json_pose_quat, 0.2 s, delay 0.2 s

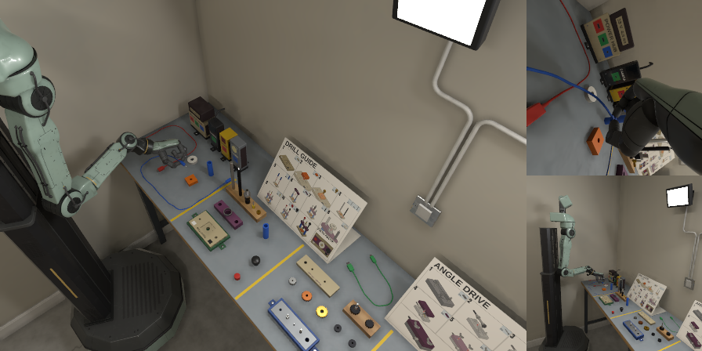R 433 209 76, 45 -37 -81, 79 58 18, 0, tips 22 42 128, 24 68 131, 8 54 76, -14 52 67. Base. Camera 510 -985 1379, 15 62 -77, 97 -23 0
{"arm": {"position": [0.433, 0.209, 0.076], "rotation": [0.302, 0.455, 0.836, -0.055], "gripper": 0.000, "thumb": [0.022, 0.042, 0.128], "index": [0.024, 0.068, 0.131], "middle": [0.008, 0.054, 0.076], "ring": [-0.014, 0.052, 0.067]}, "base": [0.000, 0.000, 0.000]}

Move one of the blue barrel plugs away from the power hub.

{"arm": {"position": [0.414, 0.128, 0.050], "rotation": [0.303, 0.548, 0.765, -0.151], "thumb": [0.026, 0.061, 0.118], "index": [0.029, 0.049, 0.119]}}
